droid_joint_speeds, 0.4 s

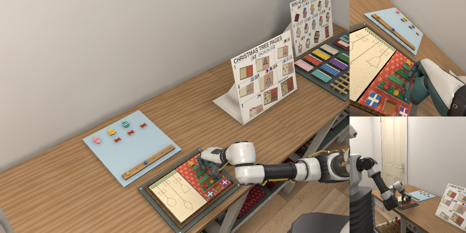R joints -17 33 120 1 -80 61, 342 -402 27, -2 3 -100, 71 -70 -4, 6, tips 17 32 103, 18 63 108, 7 43 74, -10 40 66, -22 39 59. Torso joints 365. Base. Camera 502 309 1008, -1 -71 -71, -99 -7 9

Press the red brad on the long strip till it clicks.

[0.02, 0.11, 0.10, 0.09, -0.11, 0.05, 0.85, 0.001, -0.009, 0.007, 0.000, 0.007, 0.000, 0.000, 0.000, 0.000, 0.000, 0.000, 0.000, 0.000, 0.000, 0.000, 0.000, 0.000, 0.000, 0.000]
